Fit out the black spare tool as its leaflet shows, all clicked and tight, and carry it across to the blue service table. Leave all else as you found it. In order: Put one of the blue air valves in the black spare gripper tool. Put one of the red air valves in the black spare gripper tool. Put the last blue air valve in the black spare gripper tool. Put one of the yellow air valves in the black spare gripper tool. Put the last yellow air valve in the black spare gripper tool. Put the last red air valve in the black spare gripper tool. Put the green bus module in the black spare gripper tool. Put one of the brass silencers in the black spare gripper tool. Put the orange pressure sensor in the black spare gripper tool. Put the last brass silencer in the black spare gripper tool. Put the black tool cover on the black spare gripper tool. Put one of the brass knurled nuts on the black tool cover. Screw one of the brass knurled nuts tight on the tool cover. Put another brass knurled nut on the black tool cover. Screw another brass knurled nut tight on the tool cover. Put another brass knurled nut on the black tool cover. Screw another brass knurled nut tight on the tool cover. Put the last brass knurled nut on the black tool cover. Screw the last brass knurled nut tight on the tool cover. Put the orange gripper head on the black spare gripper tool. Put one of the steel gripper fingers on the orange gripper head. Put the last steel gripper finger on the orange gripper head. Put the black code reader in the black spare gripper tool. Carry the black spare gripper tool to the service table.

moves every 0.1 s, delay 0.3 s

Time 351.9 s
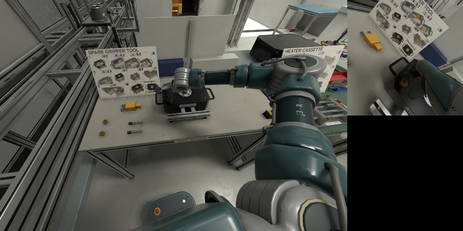C552 R493615369497600501454498589009t508530624i516563625m507545570r490542562l478541556e581547317 E483552

hold
hold
hold
Ri500501500
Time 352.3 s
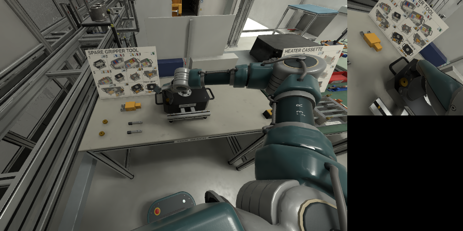C552 R493615368497600500454498589016t514525624i515567625m507545570r490542562l478541556e581547317 E483552

Rt501500500m500499503r500499501l500499501
Rt501500501m499499504r500498504l501498503
Rt501499501m499499504
Rt501504500i500496500
R499499500500501500500t500505500
R499499500500502500500
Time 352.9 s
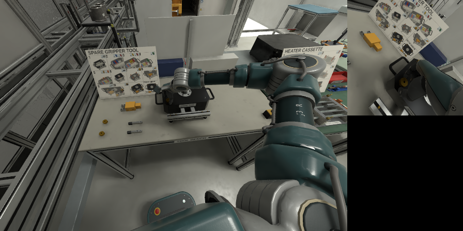C552 R493615368497600500454498589017t515524624i516568625m506543573r490540565l479539558e581547317 E483552

Rt500504500i499500500
R499499499501502500500t501509498i501491498m500501499r500500499
Rt503525491i504476491m500500497r500500497l500501498
R499499499500502500500t505538483i507464482l501500497
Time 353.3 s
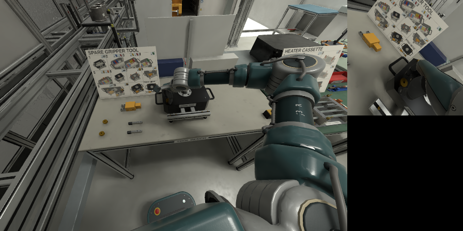C552 R493615369497600500456499590012t515527625i516565625m506543574r490540566l479539559e580547318 E483552

R499499499500503500500t505539481i506464481m500500497r500500497l501500497
R499499499500505500500t505540481i506463480m500500497r500500497l501500498
R499499499500505500500m500500497r500500497l500500498
R499499499500505500500t507540480m500500497r500500497l500500498
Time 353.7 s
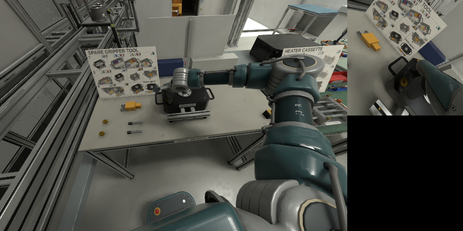C552 R493615369497600500458498591009t514529624i516563625m506543572r490540564l479539557e580547318 E483552

R499499499500505500500m500500497r500500497l500500498
R499499499500505500500
R499499499500505500500t509540480m500500497r500501497l500501498
R500499499500505500500
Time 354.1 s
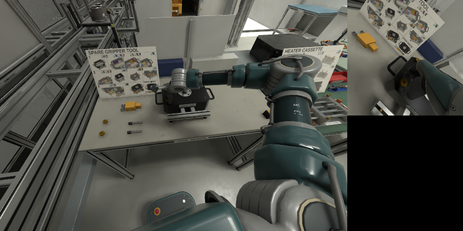C552 R493615369497600500464498593009t512529624i516563625m506543568r490540560l479539554e579547318 E483552

R500499499500505500500
R500499499500506500500t510539480m500501498r500501499l500501499
R499499499500506500500
R499499499500505500500e495496502
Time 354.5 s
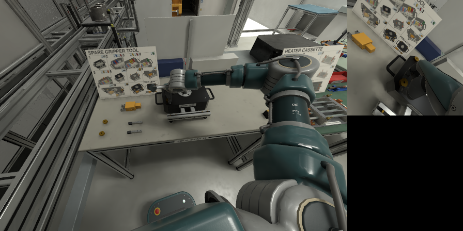C552 R493615369496600500471499596008t512530624i517563625m506544564r490541557l479540552e579547319 E483552

R499499499500505499500t511539480r499502499l500501499e496497502
R500499499500505499500
R500499500500505500500
R500499499500505500500
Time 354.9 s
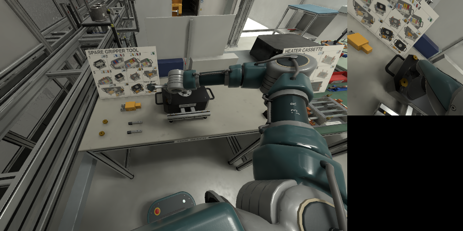C552 R493615369496600500478499597009t511530624i517563625m506544563r490542556l478541551e577547319 E483552

hold
R499499499500502500500t512540480m500501500
R499499499500502500500
hold
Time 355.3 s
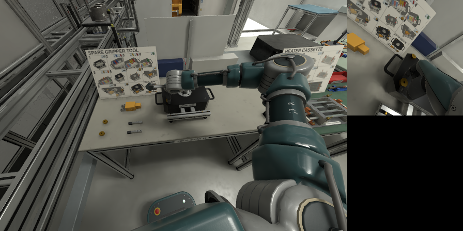C552 R493615369497600501484499599009t512530624i517563625m506544563r490543556l478542550e576547320 E483552

R499499499500502500500
R499499499500502500500
R499499499500503500500
hold
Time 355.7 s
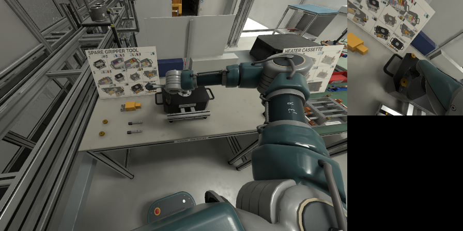C552 R493615369496600501486499599010t513529624i517563625m506545563r490543556l478542550e575547320 E483552

R499499499500502500500
R499499499500502499500
R499499499500502499500
R499499499500503500500
